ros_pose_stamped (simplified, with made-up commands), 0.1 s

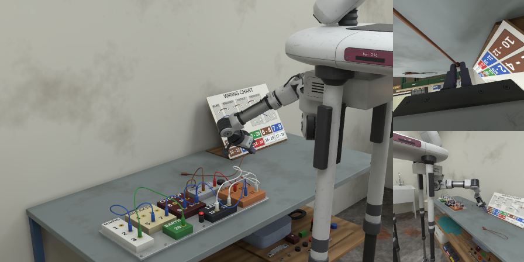R 755 -282 55, 2 -76 -65, 100 3 -1, 10. Base. Camera -550 1242 772, 70 -64 -30, -68 -73 -2
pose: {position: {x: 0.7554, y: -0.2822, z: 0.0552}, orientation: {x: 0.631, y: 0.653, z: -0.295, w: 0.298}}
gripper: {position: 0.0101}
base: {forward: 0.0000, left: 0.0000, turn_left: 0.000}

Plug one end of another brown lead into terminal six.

pose: {position: {x: 0.7767, y: -0.2429, z: 0.0981}, orientation: {x: 0.631, y: 0.668, z: -0.275, w: 0.282}}
gripper: {position: 0.0000}
base: {forward: 0.0000, left: -0.0001, turn_left: 0.000}
